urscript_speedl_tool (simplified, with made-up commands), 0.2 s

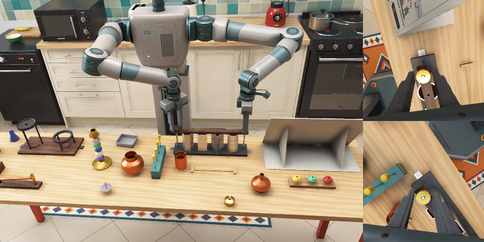R -80 902 1241, 0 100 0, 78 0 62, 38. L 252 901 1204, 0 100 0, -18 0 -98, 38. Base. Camera 1049, -3 57 82, 100 6 0

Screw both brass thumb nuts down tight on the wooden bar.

right: speedl(in_tool([-0.001, -0.002, 0.000, 0.02, -0.01, -1.82]), a=5)
right: rq_move(179)
left: speedl(in_tool([0.001, 0.001, -0.001, -0.01, 0.03, -1.20]), a=5)
left: rq_move(179)
set_base([0.000, 0.000, 0.00])
